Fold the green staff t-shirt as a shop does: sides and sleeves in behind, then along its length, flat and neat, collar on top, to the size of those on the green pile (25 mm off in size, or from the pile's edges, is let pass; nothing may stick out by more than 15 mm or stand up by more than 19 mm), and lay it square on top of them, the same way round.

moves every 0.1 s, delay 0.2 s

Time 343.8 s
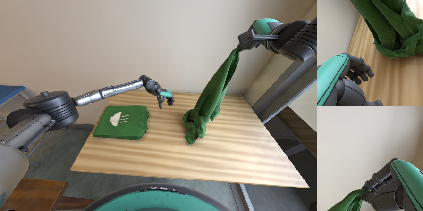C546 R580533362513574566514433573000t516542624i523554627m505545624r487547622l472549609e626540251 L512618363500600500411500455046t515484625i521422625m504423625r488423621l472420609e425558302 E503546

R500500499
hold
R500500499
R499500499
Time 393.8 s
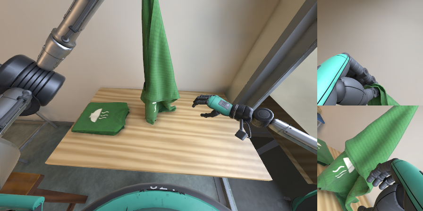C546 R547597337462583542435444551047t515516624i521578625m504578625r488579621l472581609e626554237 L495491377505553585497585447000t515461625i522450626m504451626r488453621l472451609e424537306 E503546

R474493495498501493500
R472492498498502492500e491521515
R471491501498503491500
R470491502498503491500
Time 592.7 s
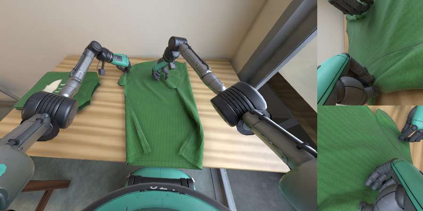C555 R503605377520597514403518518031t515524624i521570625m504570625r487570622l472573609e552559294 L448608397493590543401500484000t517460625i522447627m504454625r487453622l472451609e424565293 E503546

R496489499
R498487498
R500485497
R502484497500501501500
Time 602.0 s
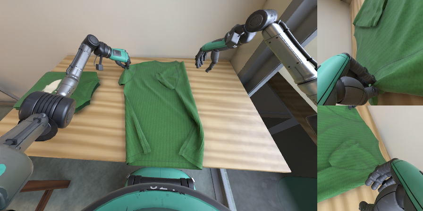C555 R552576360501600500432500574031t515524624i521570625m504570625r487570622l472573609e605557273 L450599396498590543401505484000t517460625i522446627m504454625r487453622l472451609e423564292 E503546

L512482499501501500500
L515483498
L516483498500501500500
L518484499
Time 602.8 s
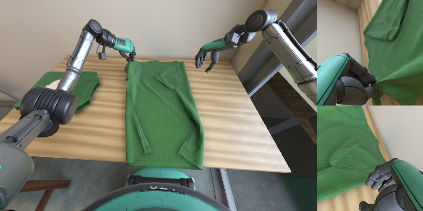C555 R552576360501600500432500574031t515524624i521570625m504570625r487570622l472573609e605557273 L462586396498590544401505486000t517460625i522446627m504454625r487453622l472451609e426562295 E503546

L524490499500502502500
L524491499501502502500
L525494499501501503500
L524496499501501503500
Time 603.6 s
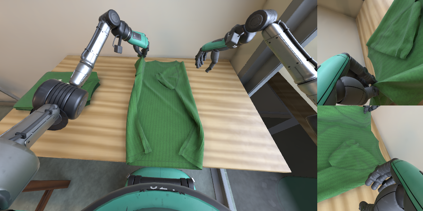C555 R552576360501600500432500574031t515524624i521570625m504570625r487570622l472573609e605557273 L481581395494589545401498490000t517460625i522446627m504455625r487453622l472451609e435559298 E503546

L522510498500502503500
L521510499500502503500
L519511499
L518511499501502502500
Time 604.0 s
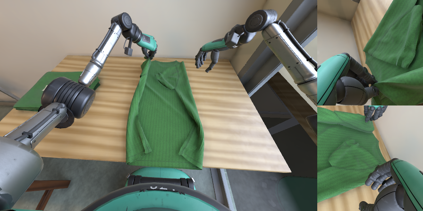C555 R552576360501600500432500574031t515524624i521570625m504570625r487570622l472573609e605557273 L490584394491589545400494493000t517460625i522446627m504455625r487453622l472451609e440558299 E503546

L515512499501502503500
L514511499
L513513499500501502500
L512514499500501502500
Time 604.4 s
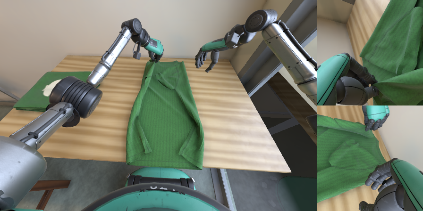C555 R552576360501600500432500574031t515524624i521570625m504570625r487570622l472573609e605557273 L497589394489588547401491495000t517460625i522446627m504455625r487453622l472451609e445558299 E503546

L511513499501501502500
L509513499501501502500
L508513499
L507512499500501501500
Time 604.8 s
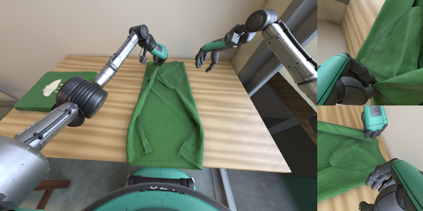C555 R552576360501600500432500574031t515524624i521570625m504570625r487570622l472573609e605557273 L502594394487587547401488496000t517460625i522446627m504455625r487453622l472451609e448559299 E503546

L505511499500501501500
L505509499501501501500
L503505499
hold
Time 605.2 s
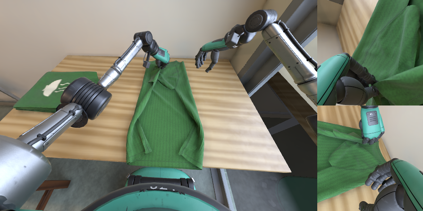C555 R552576360501600500432500574031t515524624i521570625m504570625r487570622l472573609e605557273 L504599394487587548401486497000t517460625i522446627m504455625r487453622l472451609e451560298 E503546

hold
L500500500
hold
hold
hold
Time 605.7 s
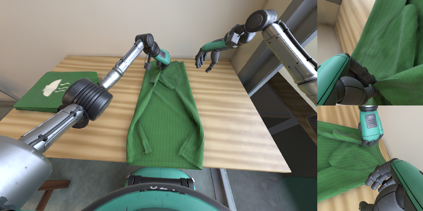C555 R552576360501600500432500574031t515524624i521570625m504570625r487570622l472573609e605557273 L505600393487587548401486498000t517460625i522446627m504455625r487453622l472451609e451560298 E503546

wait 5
L501501500500499500500
L502503500500497500500
L503505499500495500500
L503505499500494500500
L503505499500495500500
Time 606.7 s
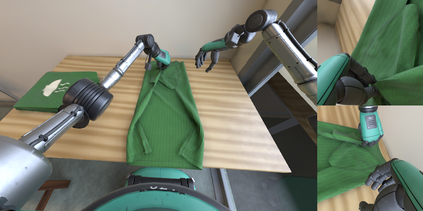C555 R552576360501600500432500574031t515524624i521570625m504570625r487570622l472573609e605557273 L505601393485587548401486495000t517460625i522446627m504455625r487453622l472451609e451560298 E503546

L502504499500496500500
L501502500500497500500
hold
hold
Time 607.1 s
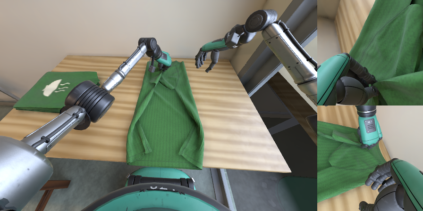C555 R552576360500600500432500574031t515524624i521570625m504570625r487570622l472573609e605557273 L506603393482587547402486488000t517460625i522446627m504455625r487453622l472451609e452562297 E503546

L500500499
hold
hold
hold
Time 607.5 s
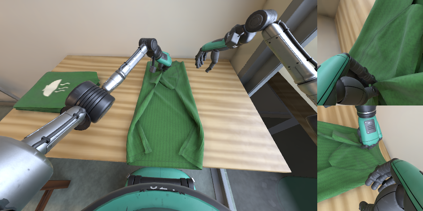C555 R552576360500600500432500574031t515524624i521570625m504570625r487570622l472573609e605557273 L506603393482587546402486487000t517460625i522446627m504455625r487453622l472451609e452562297 E503546

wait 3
Lt504458476i496525488m502509495r500499500l500499500
Lt501476487i498510495m501498498r500492500l499494501
Lt499503497i499493498m500484501r499484501l499486501
Lt498517500i499484500m500479502r499479500l500479500
Lt498521500i499485498m501483500r501484500l501484499
Lt499517501i499488499m501486500r501491499l501492499
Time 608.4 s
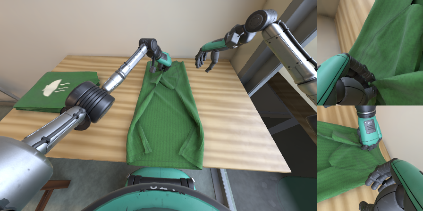C555 R552576360500600500432500574031t515524624i521570625m504570625r487570622l472573609e605557273 L506603393482587546402486487006t516462623i522440625m503442625r487439623l471438610e452562297 E503546

Lt500506500i500497499m501493500l501496499
Lt500500501m500497501
Li500501501
Lt500499500
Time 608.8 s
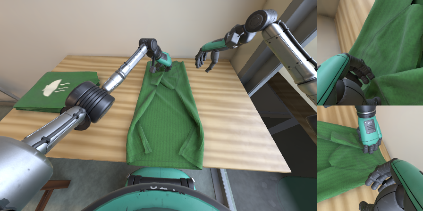C555 R552576360500600500432500574031t515524624i521570625m504570625r487570622l472573609e605557273 L506603393482587546402486487034t515478624i521429625m504429625r488430622l473428609e452562297 E503546

hold
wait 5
L500491500
L500482500499500499500
L500476500499500498500
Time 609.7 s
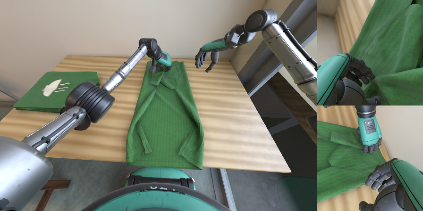C555 R552576360500600500432500574031t515524624i521570625m504570625r487570622l472573609e605557273 L506602393482587546402486488032t515477624i521430626m504430626r487430622l473427609e452561297 E503546

L499476499498500497500
L499475498498499497500
L498476498497498497500
L494478495496496497500e492493504
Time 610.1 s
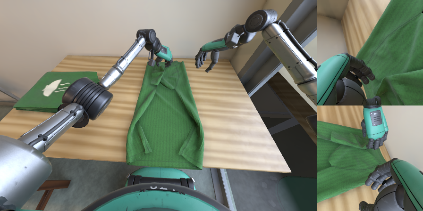C555 R552576360500600500432500574031t515524624i521570625m504570625r487570622l472573609e605557273 L506593393485588544401489487032t515477624i521430626m504430626r487430622l473427609e451559299 E503546

L490478493495494497500
L483479490494491497500
L479481487493489496500
L474483485493487496500
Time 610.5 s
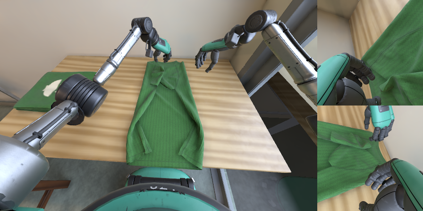C555 R552576360500600500432500574031t515524624i521570625m504570625r487570622l472573609e605557273 L502584390485592537402493480032t515477624i521430626m504430626r487430622l473427609e446557299 E503546

L473485483493487496500
L473488483492487495500
L474491483492488495500
L475494483493489495500
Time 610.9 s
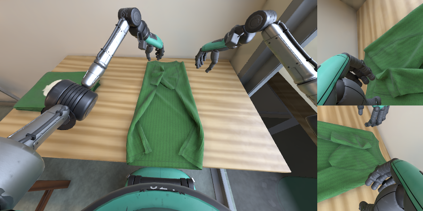C555 R552576360500600500432500574031t515524624i521570625m504570625r487570622l472573609e605557273 L492578383486596525407496463032t515477624i521430626m504430626r487430622l473427609e437561297 E503546

L476496482493491496500
L478497482493492495500
L479497483493492495500
L479499483493493495500
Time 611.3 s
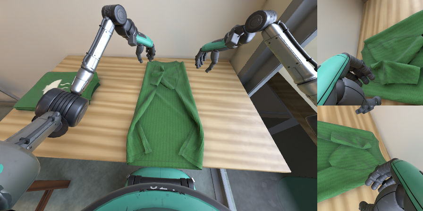C555 R552576360500600500432500574031t515524624i521570625m504570625r487570622l472573609e605557273 L482576375490598514413498451032t515477624i521430626m504430626r487430622l473427609e429566294 E503546

L480498483494494496500
L482499484495495496500
L484499485495495496500
L486499487495496496500
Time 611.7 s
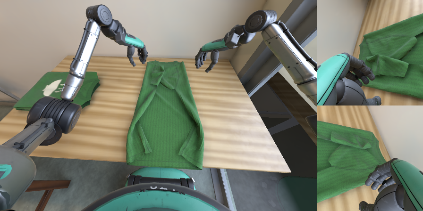C555 R552576360500600500432500574031t515524624i521570625m504570625r487570622l472573609e605557273 L474576368496600505418500443032t515477624i521430626m504430626r487430622l473427609e423570289 E503546

L487499489496497497500
L493500493
L497500498499499500500
hold
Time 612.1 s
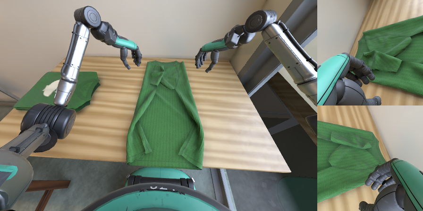C555 R552576360500600500432500574031t515524624i521570625m504570625r487570622l472573609e605557273 L469576364500600500420500440032t515477624i521430626m504430626r487430622l473427609e420572286 E503546

hold
B499500500
B492501500
L500499499 B478502500
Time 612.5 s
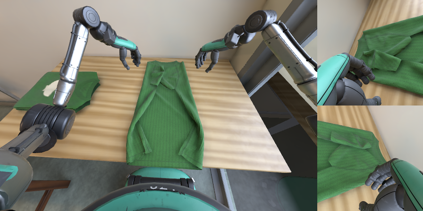C555 R552576360500600500432500574031t515524624i521570625m504570625r487570622l472573609e605557273 L469576364500600500420500439032t515477624i521430626m504430626r487430622l473427609e420572287 E503546

B463503501
B450504501
B442504501
B439505500
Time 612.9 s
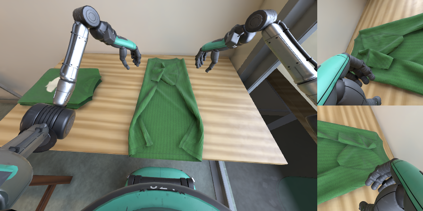C555 R552576360500600499432501574031t515524624i521570625m504570625r487570622l472573609e605556273 L469576363500600499420499440032t515477624i521430626m504430626r487430622l473427609e420571286 E503546

B442504501
B450504501
B462503501
B477502500
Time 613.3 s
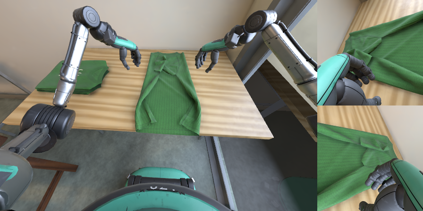C555 R552576360501600500432500574031t515524624i521570625m504570625r487570622l472573609e605557274 L469576364500600500420500439032t515477624i521430626m504430626r487430622l473427609e420572287 E503546

hold
hold
hold
hold
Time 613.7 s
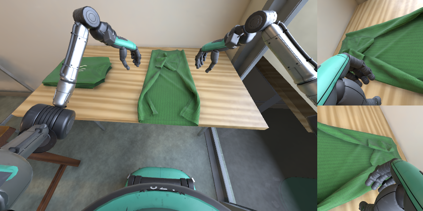C555 R552576360501600500432500574031t515524624i521570625m504570625r487570622l472573609e605557274 L469576364500600500420500439032t515477624i521430626m504430626r487430622l473427609e420572287 E503546

hold
hold
hold
hold
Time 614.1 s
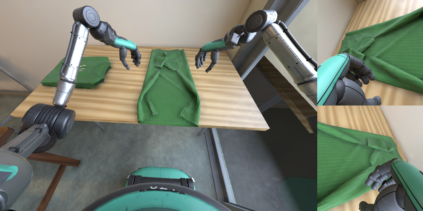C555 R552576360501600500432500574031t515524624i521570625m504570625r487570622l472573609e605557274 L469576364500600500420500439032t515477624i521430626m504430626r487430622l473427609e420572287 E503546

hold
hold
hold
R500495499e498499500 L500495499e499496499
